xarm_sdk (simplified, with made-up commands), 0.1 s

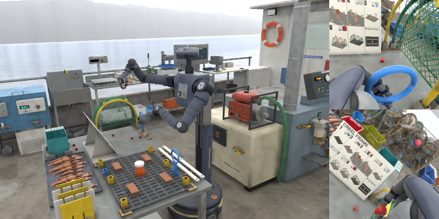R 500 -319 426, 0 0 -100, 100 9 0, 5, tips 15 33 124, 15 61 125, 7 45 64, -10 41 58, -22 41 52. L 384 -250 115, -4 -72 -70, -100 5 1, 6, tips 15 -36 124, 23 -57 126, 6 -58 125, -10 -41 57, -21 -41 52. Base. Camera 1231 1576 829, -49 -82 -29, -85 52 -3
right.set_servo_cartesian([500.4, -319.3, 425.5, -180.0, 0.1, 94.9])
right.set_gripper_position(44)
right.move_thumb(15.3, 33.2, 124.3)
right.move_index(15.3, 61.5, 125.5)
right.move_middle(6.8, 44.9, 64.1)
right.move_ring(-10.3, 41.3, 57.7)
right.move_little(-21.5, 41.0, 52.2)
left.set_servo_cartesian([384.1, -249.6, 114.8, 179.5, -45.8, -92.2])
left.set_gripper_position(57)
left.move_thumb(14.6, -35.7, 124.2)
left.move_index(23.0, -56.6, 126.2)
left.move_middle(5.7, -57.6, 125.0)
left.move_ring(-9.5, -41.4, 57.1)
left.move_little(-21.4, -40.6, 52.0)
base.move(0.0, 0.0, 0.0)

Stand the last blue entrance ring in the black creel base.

right.set_servo_cartesian([500.5, -319.1, 425.7, -180.0, 0.1, 94.9])
right.set_gripper_position(0)
right.move_thumb(15.1, 40.6, 122.4)
right.move_index(16.3, 53.7, 123.4)
right.move_middle(6.8, 44.9, 64.0)
right.move_ring(-10.5, 41.5, 57.6)
right.move_little(-20.7, 40.1, 52.6)
left.set_servo_cartesian([387.7, -233.5, 143.3, 179.6, -44.4, -92.3])
left.set_gripper_position(0)
left.move_thumb(17.8, -58.5, 114.8)
left.move_index(20.7, -42.8, 120.9)
left.move_middle(5.3, -47.0, 120.0)
left.move_ring(-10.5, -42.3, 56.4)
left.move_little(-21.0, -40.7, 52.0)
